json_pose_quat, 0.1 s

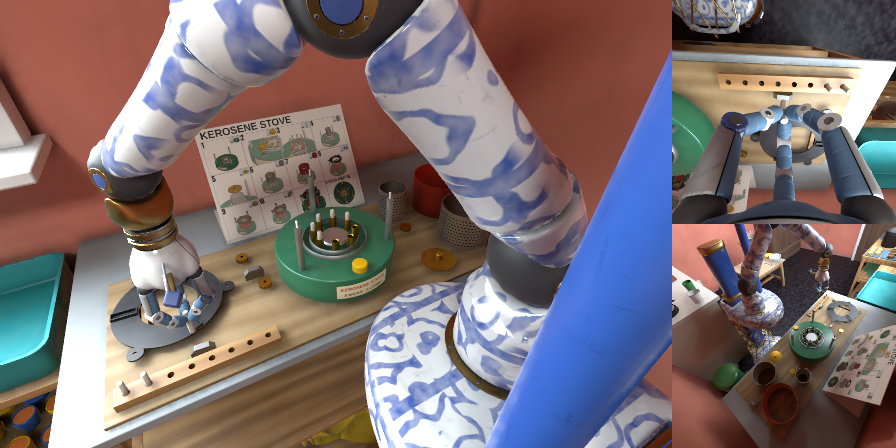R 335 386 937, 0 1 -100, 48 88 1, 5, tips 0 -10 146, 9 5 146, -9 6 146. Base. Camera -107 336 1366, 73 -36 -58, -46 -89 -3
{"arm": {"position": [0.335, 0.386, 0.937], "rotation": [0.000, 0.245, 0.970, 0.004], "gripper": 0.005, "thumb": [0.000, -0.010, 0.146], "index": [0.009, 0.005, 0.146], "middle": [-0.009, 0.006, 0.146]}, "base": [0.000, 0.000, 0.000]}

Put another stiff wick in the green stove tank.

{"arm": {"position": [0.332, 0.330, 0.949], "rotation": [0.001, 0.296, 0.955, 0.000], "gripper": 0.000, "thumb": [0.000, 0.000, 0.141], "index": [-0.005, -0.003, 0.138], "middle": [0.003, -0.002, 0.138]}}
